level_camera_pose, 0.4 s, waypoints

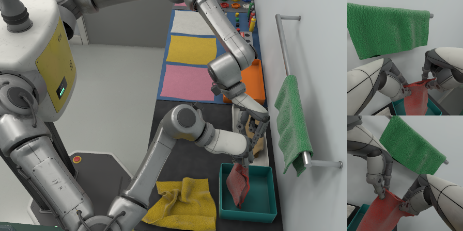R 198 774 481, 41 91 -5, 86 -41 -32, 0, tips 17 40 136, 18 56 136, 7 49 68, -11 47 60. L 222 777 543, -6 85 -53, -93 14 34, 0, tips 16 -38 135, 18 -56 136, 7 -49 68, -11 -47 60. Base. Camera 1036, 0 77 64, 100 0 0
R550693370541591495586459468000t500500500i500500500m500500500r500500500 L556694386494585447407514534000t500500500i500500500m500500500r500500500 B500500500

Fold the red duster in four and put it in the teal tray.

R546694372541591494586460468000t503525490i504476490m500500501r500499500 L553694388494585448407514534000t503479493i504520491m500501501 B512494500
